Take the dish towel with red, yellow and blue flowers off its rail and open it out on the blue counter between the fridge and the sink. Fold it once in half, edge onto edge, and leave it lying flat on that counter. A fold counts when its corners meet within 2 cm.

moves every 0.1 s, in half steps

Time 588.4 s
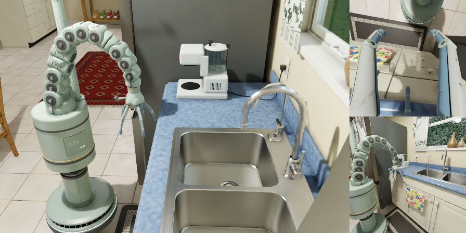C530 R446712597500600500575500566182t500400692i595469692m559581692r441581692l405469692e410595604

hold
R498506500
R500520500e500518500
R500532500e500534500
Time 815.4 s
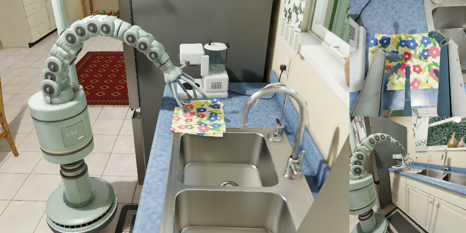C530 R516672589557582494427546449073t500478691i591471692m553573691r491513692l474492691e424585603

Rt500487501i491503502m502503501r495507500l486495502
Rt500487500i483506504m502503500r495507499l483495502
Rt500486500i483506504m501502500r494508500l483495502
Rt500486500i484505503l483495501
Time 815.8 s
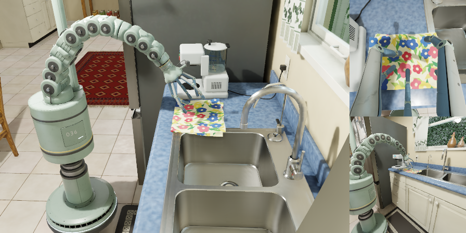C530 R516672590557582494427546449093t500462692i574476696m556577692r485521691l456486693e424586603

Ri489504501l483494500
Ri492503500l483494500
Ri494502499l483494499
Ri495502499l484495498
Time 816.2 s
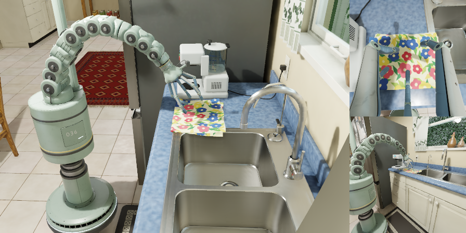C530 R516672590557582494427546449103t500452692i561480696m556577692r482524692l434478694e424586603

Ri495502499l487496499
Ri495502499l490497499
Ri495502499l493498500
Ri495502499l493498500
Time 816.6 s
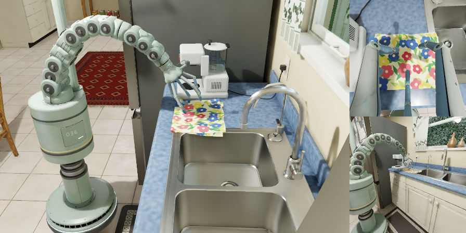C530 R516672590557582494427546449103t500452692i555482695m556577692r482524692l419474692e424586603

Ri495502498l494498500
R494512502500498502500i496501498l493498499
R482534503500498504500i496501498
R474550507500498506500i497501499
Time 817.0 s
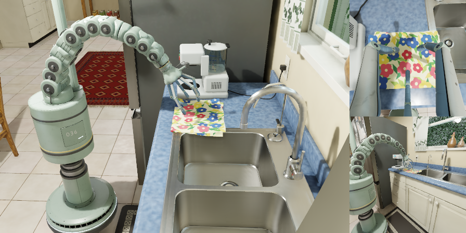C530 R514676590556583494427545449103t500452692i548484692m556577692r482524692l410471692e424586603

R470556507502500506500i498501499
R474552507502500506500
R488538501
R498528500
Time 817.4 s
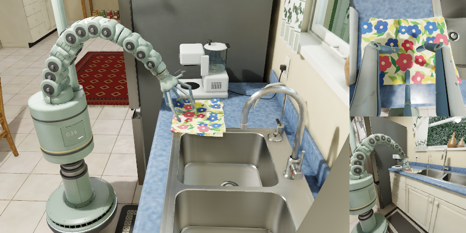C530 R509686591553585495426543449103t500452692i546485691m556577692r482524692l410471692e425590602

R500528500
R498522500
hold
R498506500
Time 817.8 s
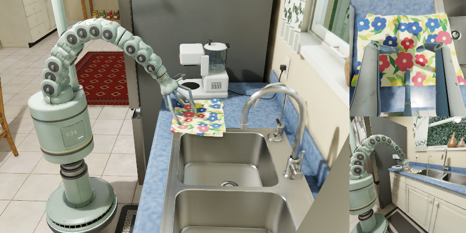C530 R510689591553585494426543449103t500452692i546485691m556577691r483524691l409471691e426592602

hold
hold
R490506506500498502500
R480506509
R473506513500496504500
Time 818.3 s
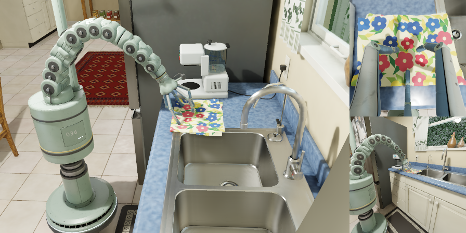C530 R508689592553585495426543448103t500452692i546485691m556578691r483524691l410471691e425591603

R473506513l499500500
R475506513500496504500l498499500
R475506513
R475506511500496504500
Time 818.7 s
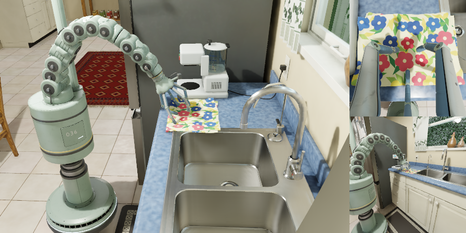C530 R503689594551586496426541447103t500452692i546485691m556578691r483523691l409470692e422589603

R475506511
R484506507500498502500
R494506506l499500500
Rl500500499
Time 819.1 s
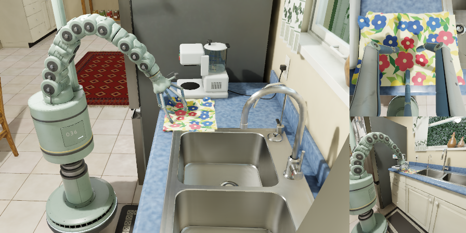C530 R499690596550587497426541446103t500452692i546485691m557578691r483523691l409470692e420587604

hold
hold
hold
R502492498
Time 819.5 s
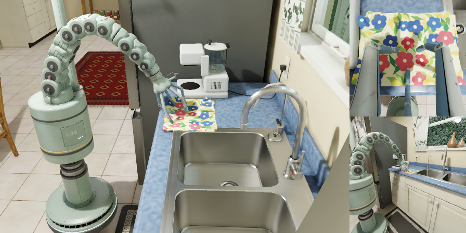C530 R499690596550587497426540446103t500452692i546485691m557578691r483523691l409471691e420588604

R504478498500500498500
R506466496l500500501
R502466498500500498500
R502478498
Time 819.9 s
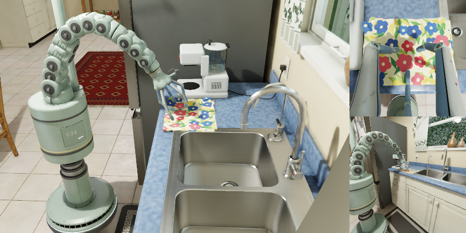C530 R500684595551586497427541446103t500452692i546485691m556577691r482524692l409470692e419585604

hold
hold
hold
hold
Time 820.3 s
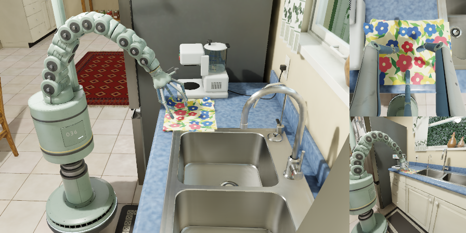C530 R500683595551586497427541446103t500452692i546485691m556577691r482524692l409471692e418584604

R529480471490490498500t500492500i507498500m497496500r484521500l504501500
R561462443478482495500m493491500l510503500
R575462429474478495500i506498500m493491500l510503500
R573470435474478495500m493491500l510503500
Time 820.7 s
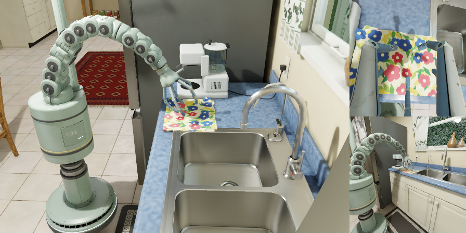C530 R512676584554584492436534432117t500444692i553483691m549567692r467545692l420474692e423586601

R575476437472478493500m493491500l510503500
R573488441472478493500t500496500m493491500l510503500
R575492447472480493500m493491500l510503500
R572498449474480493500t500496500m493491500l510503500
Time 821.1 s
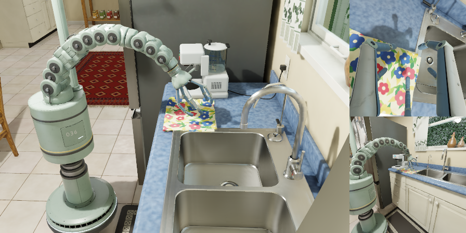C530 R528673571558580484448521417110t500440692i554483691m540555692r467545692l433478692e432594596

R572504453478482491500t500499500m493491500l510503500
R570512453482486489500t500501500m494492500l510503500
R572536459489494487500t500502500m497496500l504501500
R570550467493498486500t500502500m498498500l504501500
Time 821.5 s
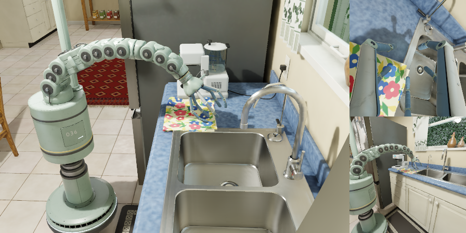C530 R543678562564575481456515411102t500441692i554483691m534547692r467545692l443481692e442608591

R545540482t500502500i495502500m497496500r503496500l504501500
R516518495t500510498i484505498m490486498r510487498l516505498
R502500500500500496500t500501500i499500500m499498500r501499500l502501500
Rt500498500i507498500m504505500r496506500l497499500
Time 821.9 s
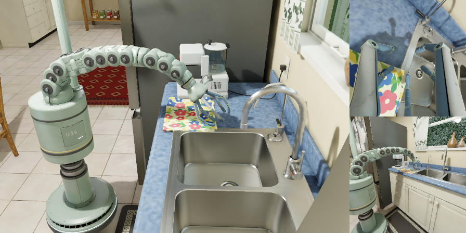C530 R547681560566572481457515411089t500446691i547485691m529540691r471540691l451484691e445616590

R500500500i510497501
hold
R502506500500502500500
R502514498500506500500
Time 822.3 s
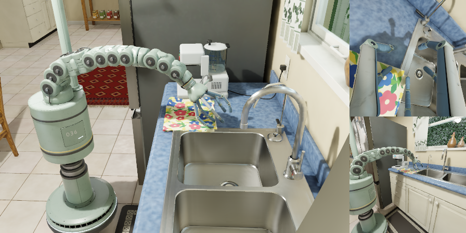C530 R547682560566572480456516411100t500443691i554483692m533545691r467545691l447483691e445616590

R504520496500508500500
R504522496500508500500
R504518496500506500500
R502508500
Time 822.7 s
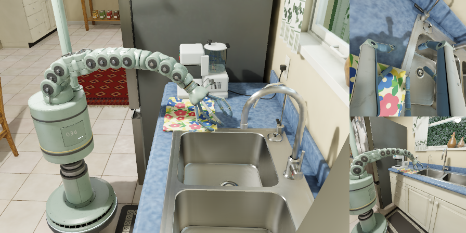C530 R548685559565572477452516414099t500443691i554483692m533545691r468544691l448483691e447619591

hold
Rr499502501l498499500
hold
Rt500503500i497501500m498498500r501498501l502501500
R500504500t500509500i492503500m495493500r505493500l508503500
R498506498498502500500t500512500i489504500m493490500r507490500l511504500
